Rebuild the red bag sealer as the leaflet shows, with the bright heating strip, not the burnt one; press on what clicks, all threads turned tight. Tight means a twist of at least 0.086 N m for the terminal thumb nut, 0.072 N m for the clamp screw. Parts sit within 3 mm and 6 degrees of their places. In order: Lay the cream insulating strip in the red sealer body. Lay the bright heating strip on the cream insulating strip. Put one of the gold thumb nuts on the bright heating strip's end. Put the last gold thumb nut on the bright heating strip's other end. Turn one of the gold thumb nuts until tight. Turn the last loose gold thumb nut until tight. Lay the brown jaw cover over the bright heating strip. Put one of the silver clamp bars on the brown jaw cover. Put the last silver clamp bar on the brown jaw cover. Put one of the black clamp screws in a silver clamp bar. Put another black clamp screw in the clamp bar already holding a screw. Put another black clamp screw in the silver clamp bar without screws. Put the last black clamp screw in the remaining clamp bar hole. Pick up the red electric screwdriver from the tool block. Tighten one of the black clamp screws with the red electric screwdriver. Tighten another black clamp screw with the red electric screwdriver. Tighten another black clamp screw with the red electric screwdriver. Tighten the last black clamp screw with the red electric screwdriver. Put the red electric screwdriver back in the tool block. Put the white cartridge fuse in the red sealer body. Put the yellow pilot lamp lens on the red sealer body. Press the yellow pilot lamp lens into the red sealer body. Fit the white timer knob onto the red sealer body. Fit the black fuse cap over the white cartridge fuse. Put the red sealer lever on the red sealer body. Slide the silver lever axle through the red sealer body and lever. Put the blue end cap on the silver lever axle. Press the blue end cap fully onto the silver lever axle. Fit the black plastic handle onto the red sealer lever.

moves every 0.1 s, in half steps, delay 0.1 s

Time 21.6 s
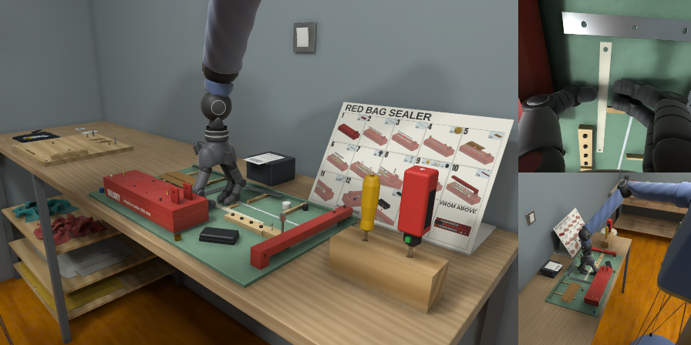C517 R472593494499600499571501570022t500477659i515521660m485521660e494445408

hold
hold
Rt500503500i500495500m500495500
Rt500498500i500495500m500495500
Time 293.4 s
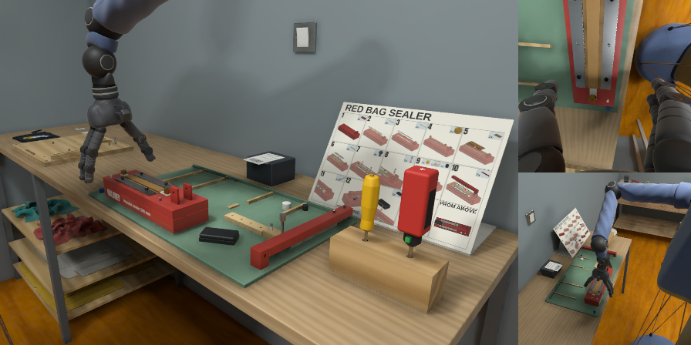C517 R407567503505600508428509431152t500411677i515586679m485586679e483440436

R562480457502518499500t500510499i500491499m500490499
R574476449502520499500t500507499i500490499m500490499
R580476444503522501500t500506500i500490500m500489500e543474397
R581476441503524501500t500506500i500489500m500488500e541472392
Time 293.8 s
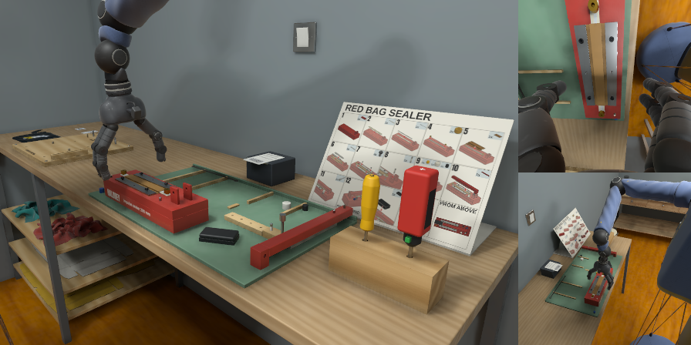C517 R422562493506599509419510442125t500424677i515572678m485572678e492435417

R584474442503524501500t500507500i500488500m500488500e534472390
R584474442502524499500t500508500i500489500m500488500
R584474442502524499500t500508500i500489500m500488500
R584474442503524501500t500508500i500488500m500488500
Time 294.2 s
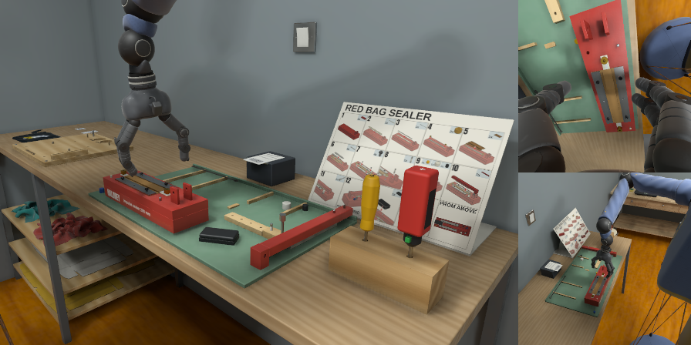C517 R441557480507599510410511458104t500432677i515559678m485558678e499429394

R584474442503524501500t500508500i500488500m500488500
R582476443503524501500t500509500i500488500m500495500e506480392
R582476443502524499500t500510500i500495500m500495500e505476395
R582474443502524499500t500510500i500495500m500496500e501478394
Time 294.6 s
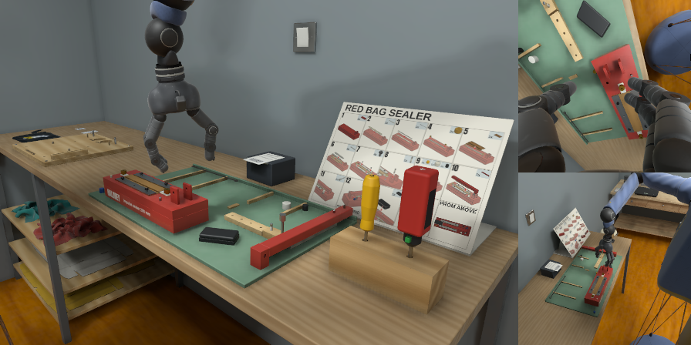C517 R460552468508599511404510475081t500442677i515546678m485547678e501425370

R584474442503524501500t500509500i500498500e493480396
R584474442503524501500t500501500i500497500m500498500
R584474442503524501500t500509499i500491499m500491499
R585474444503524501500t500505500i500499500m500499500
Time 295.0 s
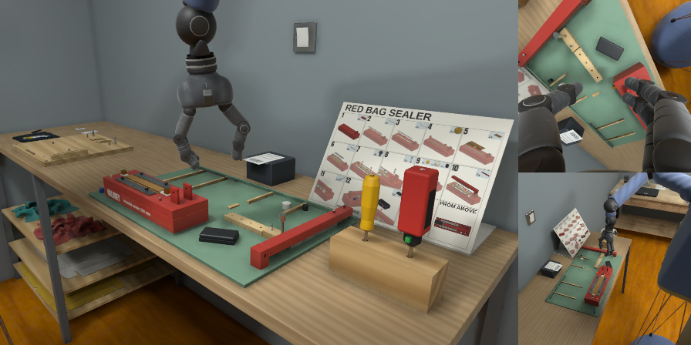C517 R479547455509599511401510493070t500450677i515543678m485543678e500421347

R582474443503524501500t500508499i500496499m500495499
R582474443504524498500t500501500i500504500m500504500e482488420
R582474443504524498500e480488426
R583472445503524501500e477490429
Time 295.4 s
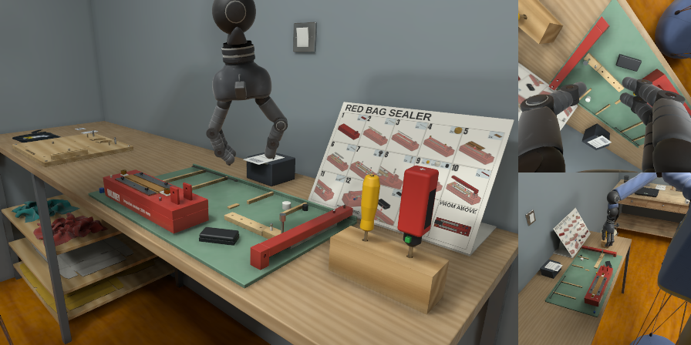C517 R498542442510599512401509511060t500457676i515540678m485540678e496418330

R584472442503524501500e479494435
R584472442503524501500e478496442
R582474443504524500500e481492447
R581478441503524501500
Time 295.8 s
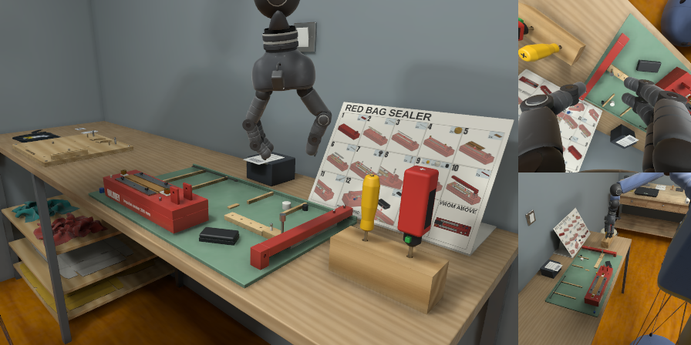C517 R517537430511599513405507529063t500456676i515542678m485543678e491416316

R585470444504524498500
R582478443503524501500
R584472442504524500500
R584472442504524500500e487494475
